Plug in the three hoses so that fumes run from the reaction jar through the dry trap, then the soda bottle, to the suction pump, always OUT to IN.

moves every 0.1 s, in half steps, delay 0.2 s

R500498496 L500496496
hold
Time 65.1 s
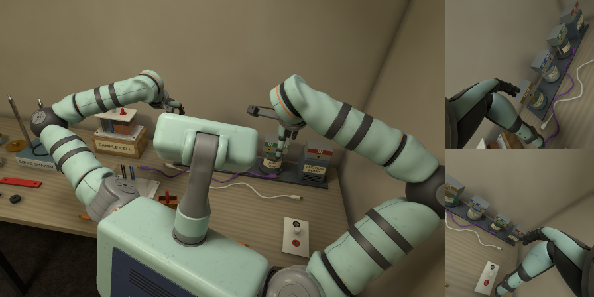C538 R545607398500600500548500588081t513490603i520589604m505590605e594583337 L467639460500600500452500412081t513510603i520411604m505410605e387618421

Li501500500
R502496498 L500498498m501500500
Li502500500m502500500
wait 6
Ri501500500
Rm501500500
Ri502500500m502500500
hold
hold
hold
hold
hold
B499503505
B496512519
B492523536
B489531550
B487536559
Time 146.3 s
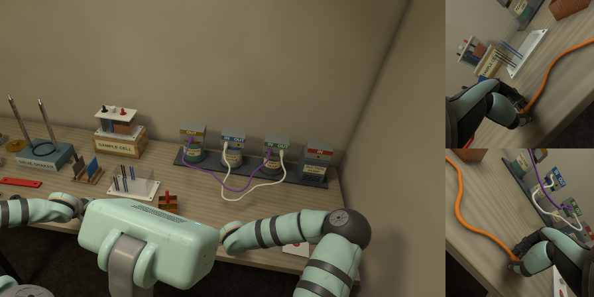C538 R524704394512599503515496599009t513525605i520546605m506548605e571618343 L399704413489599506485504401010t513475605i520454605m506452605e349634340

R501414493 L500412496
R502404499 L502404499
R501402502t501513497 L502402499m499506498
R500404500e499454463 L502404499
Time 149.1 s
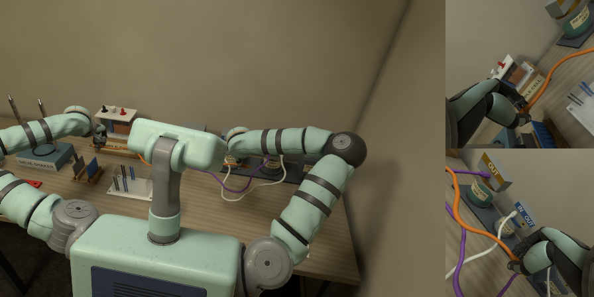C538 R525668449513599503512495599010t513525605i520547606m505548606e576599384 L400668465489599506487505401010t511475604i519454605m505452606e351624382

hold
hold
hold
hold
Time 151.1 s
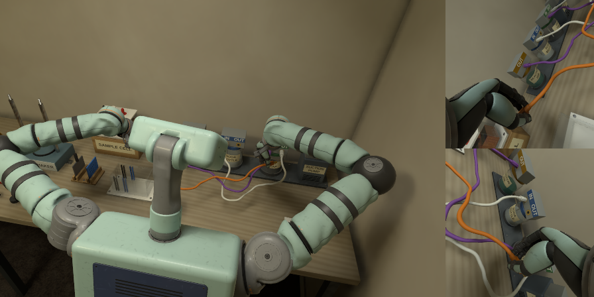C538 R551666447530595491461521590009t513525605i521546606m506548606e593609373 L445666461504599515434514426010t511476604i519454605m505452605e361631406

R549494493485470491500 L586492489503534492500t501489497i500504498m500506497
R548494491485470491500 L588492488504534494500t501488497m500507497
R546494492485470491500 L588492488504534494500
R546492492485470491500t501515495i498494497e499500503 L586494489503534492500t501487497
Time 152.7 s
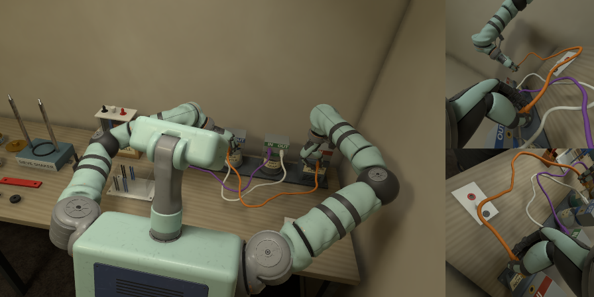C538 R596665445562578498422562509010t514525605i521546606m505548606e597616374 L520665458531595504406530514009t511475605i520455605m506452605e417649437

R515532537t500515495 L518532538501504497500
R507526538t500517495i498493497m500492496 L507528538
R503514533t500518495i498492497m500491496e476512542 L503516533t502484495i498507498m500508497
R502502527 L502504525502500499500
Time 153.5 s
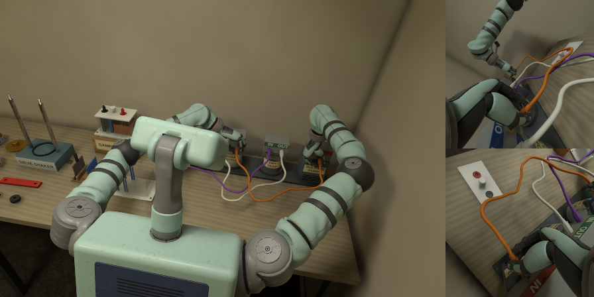C538 R600673457563577499423563504009t514525605i520547606m505547606e590621386 L524672469532595504407531518010t513476605i521454606m506452606e429654436

hold
hold
L496498500
R495494498
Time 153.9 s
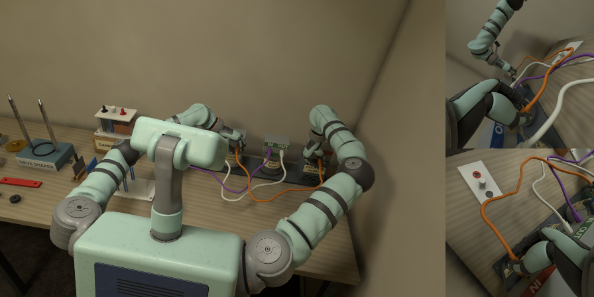C538 R600673457564577500423563504010t514525605i520547606m506548606e590621386 L524672469532595504407531518010t513475605i520454606m505452606e429654436

L495496498
hold
hold
hold
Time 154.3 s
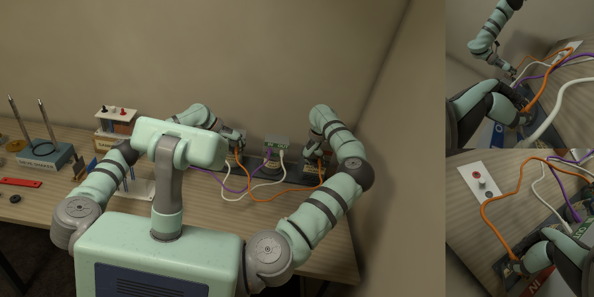C538 R599673457564577500423564504010t514525605i520547606m506548606e590621386 L524673470532595504407531518010t513475605i520454606m505452606e429654436

R497498497502494499500 L499496498500504500500
R497498497504488498500 L500496500498508501500
R498496496504486498500 L503496501498510501500
R499496498504488500500 L503496501499510498500
R498498501502492499500 L499496503499506498500
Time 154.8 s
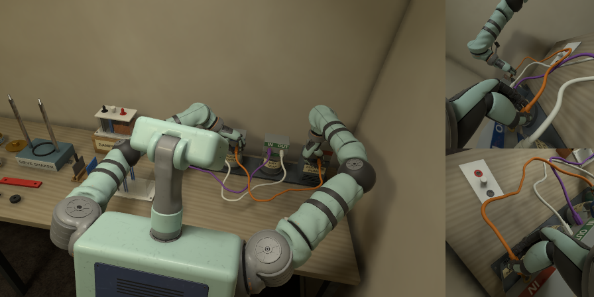C538 R599673458564577506423564500010t514525605i520547606m506548606e592621385 L525673470531595501407530522010t513475605i520454606m505452606e432654436

R497498503 L497496503
R498496505 L498496505
R499496507 L499496507
R500496506 L499496507
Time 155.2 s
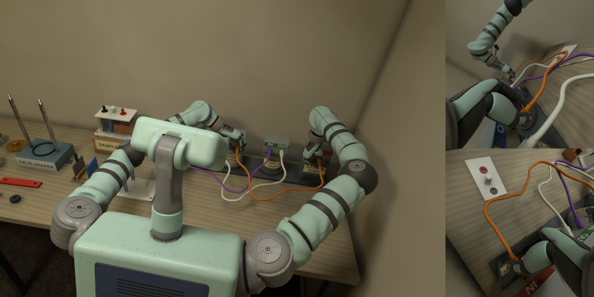C538 R600673459564577509423564498010t514525605i520547606m506548606e591622385 L525672471532595500408531525010t513475605i520454606m505452606e434654436

R499496507 L498498505
Rt500515495i499492497m499492496 L498498505t500486496i499507497m499508497
Rt500517495m499491496 Lt500484495i498508497m499509496
R499496503t499518494m498490495 Lt500483495i498509497
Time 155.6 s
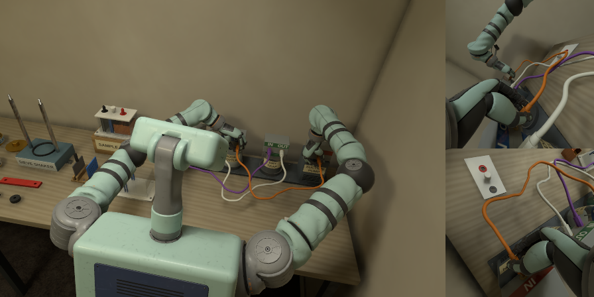C538 R600673460564577509423564498009t515525605i520547606m506548606e590622387 L525672472532595500408531525010t514475605i520454606m505452606e436653435

Ri497491497
hold
hold
R500496504t500525490i497487494m500487493 L496496506t500476490i497513494m499513493
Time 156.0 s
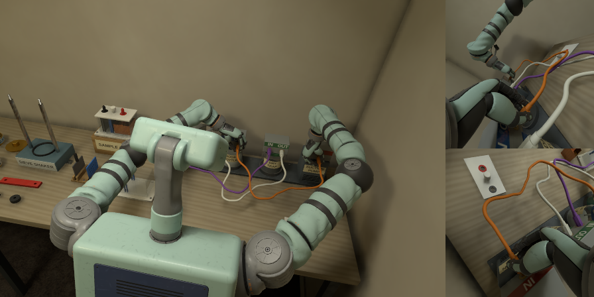C538 R600673460564577509423564498009t515526605i520547606m505548606e590622387 L525672473532595500408531525009t514475605i520453606m505452606e436653435

R501496508t502534484i496482492m499482490 L495498509t502467484i496518491m499517490
R500496511 L493498509t503466484m499518490
R500496511t501534483i496483492 L491500510i496518492
R501496508i496482492 L490502513
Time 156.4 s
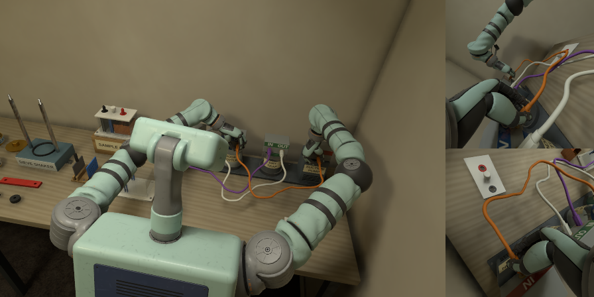C538 R600673461564577509423564498008t516527605i520546606m507548606e589623388 L525672473532595500408531525008t513474605i519453606m504452606e437653435

R502496510 L491502515
R503498512 L491502515
R503498512 L492504516
R501498513 L492504516
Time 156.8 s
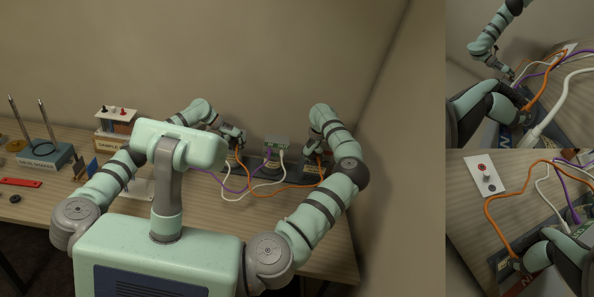C538 R600672462564577509423564498008t516528605i520548607m507549607e588623390 L524672474532595500409531525008t514472605i521453606m507451607e438653435

hold
L493504514
hold
hold
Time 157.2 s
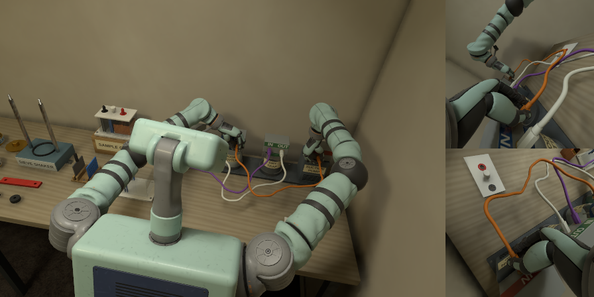C538 R600672462563577509423564497008t517529604i520548607m507550607e588623391 L524673474533595500409532526008t514471605i521452607m507450607e438653435

R503500512 L492504516
R504500516 L493504520501498502500
R503500518 L492504523
R501500519 L492506523
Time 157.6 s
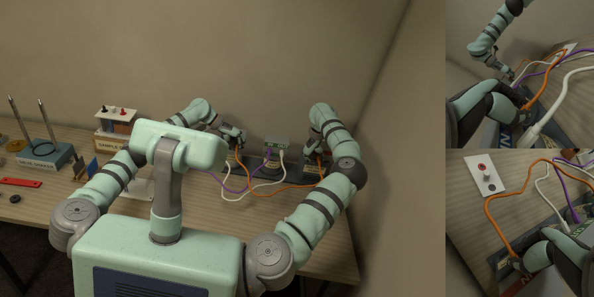C538 R601673462564577508423564497008t517529604i521548607m507550607e587624391 L524673475532595500409531526008t515471604i522451607m507449608e439652435

R502500521 L493506525
R502500521 L493504525
R502498514
hold
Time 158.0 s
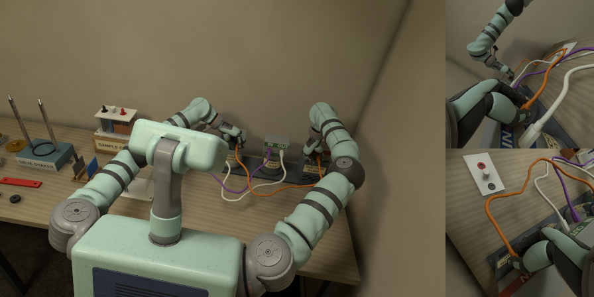C538 R601673463563577508423564497007t518530604i521549607m507550607e586624393 L524673476532595500409531526008t516469604i522450607m507448608e441652434

hold
R499500509i495479490m497478488 L492504512
R499498503 L494502507e490496502
R498498501 L496500502e490496502
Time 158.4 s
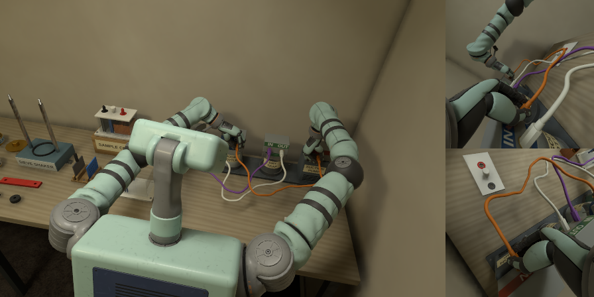C538 R601673463563577509423564497007t518530604i521549607m506550607e586624393 L524673476532595500409531526008t516469604i522450607m507448608e440652434

R497496497 L497498497e492500501
R497496497 L495498498t502470484i493523490m496524487
hold
hold
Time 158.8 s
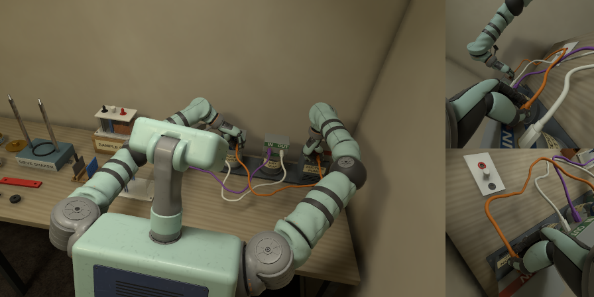C538 R601673463564577509423564497007t516529604i519548606m505550607e588623390 L524673476532595500408531525008t515470604i522450607m507448608e438651435

Rt501531484m499480489 L495500498t502470485i492522491m496523488
Rt500523490i498486494m499486492 Lt501478490i494515494m497516491
Rt498506497i500499497m500498496 L496498500t499494498i497502498m498504496
Rt497494500i501508499m501506498 Lt498506500i499491499m499495497
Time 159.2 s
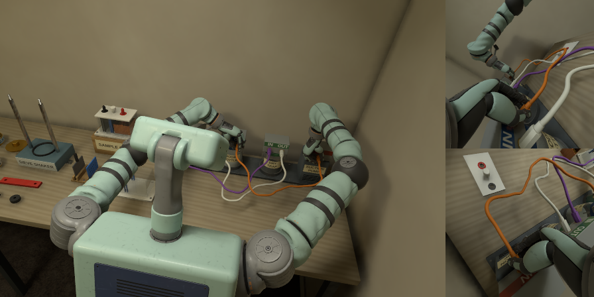C538 R601673463564577509423564497008t516529604i519548606m504550607e588623390 L524673475532595500408531525008t515471604i522452607m507449608e437652435

Rt497492500i501509499m501507499 Lt498508500i500490499m499494498
Rt496492501i500508500m501507500 Lt498508500i499492498m499494498
Rt498495500i500503500m500503500 Lt499505500i498497499m500497500
R499496496t499499500 L496496495t500501500i499500499
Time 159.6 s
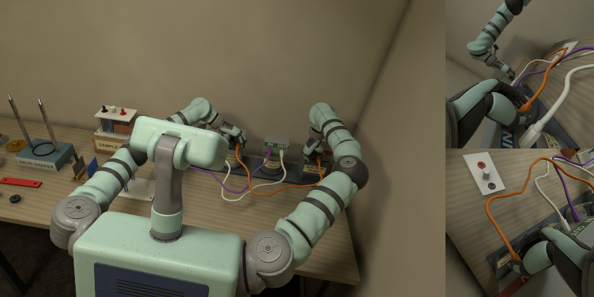C538 R601673463564577509423564498022t513522604i520557605m505557605e588623390 L524673476532595500408531525022t513478604i521442606m505443605e437651435

Rt500501500i500499500m500499500 Li499501500
Lm500501500
hold
L497496497
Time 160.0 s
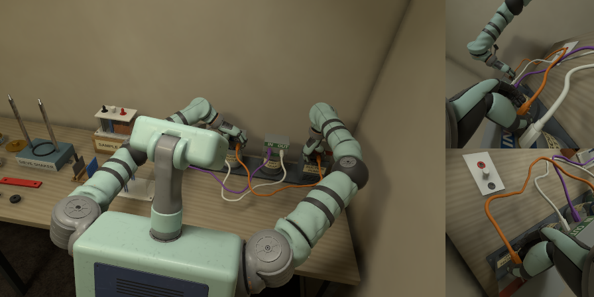C538 R601673463564577509423564498023t512522605i520557605m506557605e589623390 L524673476532595500408531525024t513479604i520442605m506443605e437651435

R497494497 L497494497
R494488496 L496490495
R491482493t500497500i500503500m500503500 L495482493t500503500i500497500m500497500
R488468487t500496500m500504500 L493466488
R487452479m500503500 L490452480m500497500
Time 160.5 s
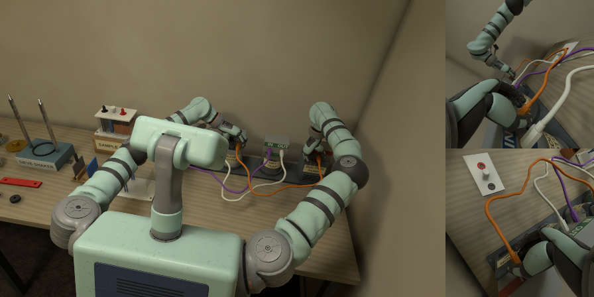C538 R600671463564577509423564498024t512521605i520558605m506558605e589622389 L524671476532595500408531525025t513479604i520442605m506442605e437651435

R492440464 L490440465
R498436451 L492436449
R494438438 L491440435
R490444427e521472444 L487446425e461478505
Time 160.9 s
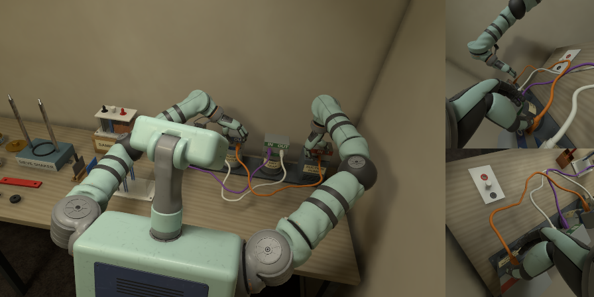C538 R599658454564576509423564498030t512518605i520560605m506561605e591616382 L523658467532595501408530525030t513482604i520440605m506439605e432646436

R486450422e519476441 L483450421e460476503
R484454422 L484454422e466478501
R485462437 L485464437
R490474454 L491474456
